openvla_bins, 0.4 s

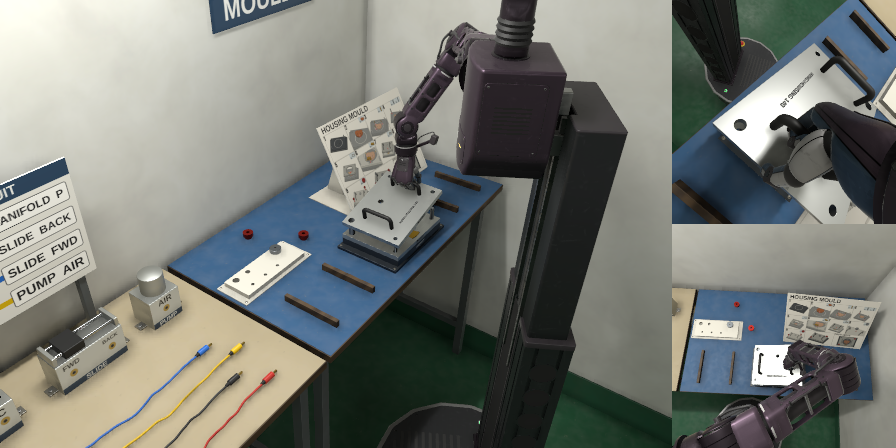R 232 -108 1789, 38 47 80, -40 86 -32, 5, tips 17 17 104, 17 36 54, 4 33 52, -8 27 53, -16 28 67. Base. Camera 1070, 0 -82 -57

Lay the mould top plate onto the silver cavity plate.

130 136 137 115 122 135 0 128 128 128 128 128 128 128 128 128 128 128 128 128 128 128 128 128 128
